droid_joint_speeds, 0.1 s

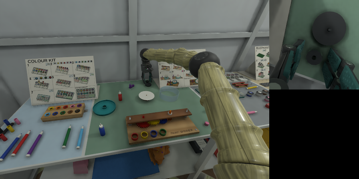R joints 109 24 51 51 -63 -82 20, 996 -320 821, -1 -12 -99, 2 99 -12, 48. Torso joints 435. Base. Camera 137 -20 1304, 82 -18 -54, -21 -98 0

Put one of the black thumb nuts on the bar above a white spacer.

[0.04, 0.08, 0.12, -0.07, 0.17, -0.08, -0.22, 0.57, 0.000, 0.000, 0.000, 0.00]
